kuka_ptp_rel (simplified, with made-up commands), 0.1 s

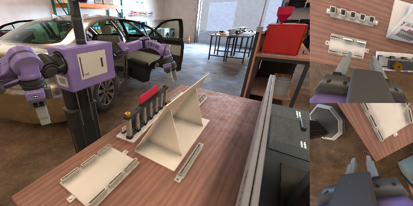R joints 149 99 51 120 -29 -144 17, 370 -430 212, 0 0 -100, 91 -42 0, 29. L joints 137 82 45 120 -73 -83 63, 494 356 154, 37 -1 -93, 0 -100 1, 56. Torso joints 790. Base. Camera 992 -650 537, -49 75 -45, 84 54 -1

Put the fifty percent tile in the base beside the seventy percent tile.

L: PTP_REL {A1 -2.32, A2 -1.65, A3 -0.81, A4 -3.57, A5 -0.70, A6 4.33, A7 -3.70}
